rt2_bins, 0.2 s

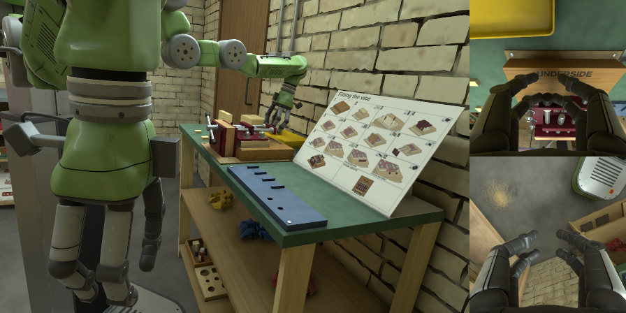R 468 -385 961, 0 0 -100, -35 94 1, 27, tips 18 -22 147, 18 22 147, -18 22 147, -18 -22 147. L 339 562 942, -22 -21 -95, 69 -72 0, 30, tips 18 23 146, 18 -23 147, -18 -14 144, -18 14 144. Base. Camera 646 -554 1153, -37 88 -29, 91 40 8

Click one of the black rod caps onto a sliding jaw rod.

0 128 128 128 128 128 128 200 128 128 128 128 128 128 128 128 128 128 128 128 128 128 128 128 128 128 193 128 128 128 128 127 128 128 124 129 128 132 129 128 128 128
